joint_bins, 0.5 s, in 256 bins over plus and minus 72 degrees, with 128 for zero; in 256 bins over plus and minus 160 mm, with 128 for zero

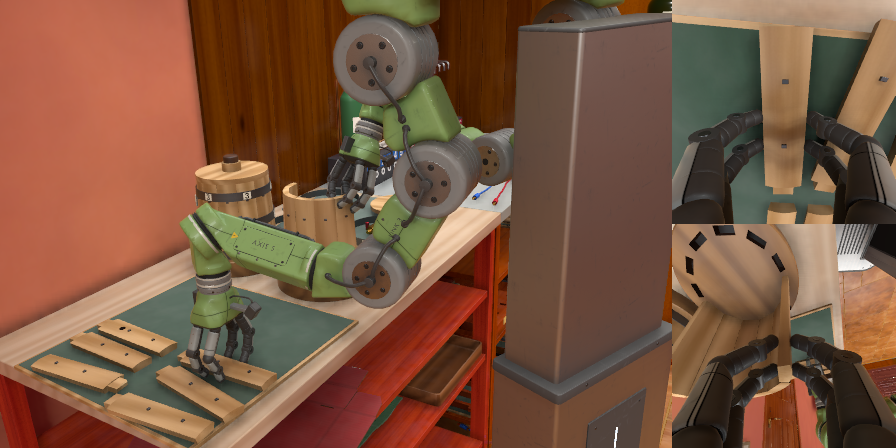R joints -9 -9 67 58 86 -141 -103, 495 -9 207, -3 48 -88, -100 0 4, 11, tips 18 -13 147, 18 15 146, -18 14 146, -18 -13 146. L joints 31 -24 42 84 45 -126 -53, 357 362 24, 0 0 -100, -40 92 0, 45, tips 18 31 146, 18 -30 147, -18 -31 146, -18 31 147. Torso joints 828. Base. Camera -606 755 643, 78 -53 -34, -57 -82 -5

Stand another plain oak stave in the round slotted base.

127 125 138 128 134 121 133 62 128 121 128 128 135 128 128 135 128 128 121 128 128 125 134 129 133 120 133 49 128 105 120 128 158 115 128 160 115 128 100 115 128 128 128 128
